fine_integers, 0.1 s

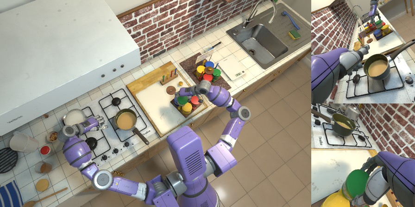R 496 -264 194, -1 0 -100, 71 71 0, 67, tips 16 6 125, 25 87 126, 6 87 125, -10 42 57. L 558 333 299, 0 -10 -100, -31 95 -9, 0, tips 65 -95 80, 23 -80 105, 5 -84 111, -13 -79 106. Base. Camera 114 193 1411, 34 -20 -92, -51 -86 1
49603,-26361,19388,-12000,-28978,11,6661,1558,578,12508,2514,8730,12558,629,8749,12523,-986,4157,5711,55763,33262,29944,4951,-30854,1493,0,6487,-9521,7998,2279,-8007,10475,492,-8400,11082,-1328,-7851,10575,0,0,0

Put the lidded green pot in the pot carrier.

52295,-30729,20688,-12037,-29008,40,5203,1957,5276,11405,2204,6229,12278,624,6540,12058,-983,4144,5713,55767,33289,29928,4954,-30850,1494,0,6495,-9521,7989,2259,-8062,10511,492,-8458,11107,-1363,-7816,10620,22,-1,2
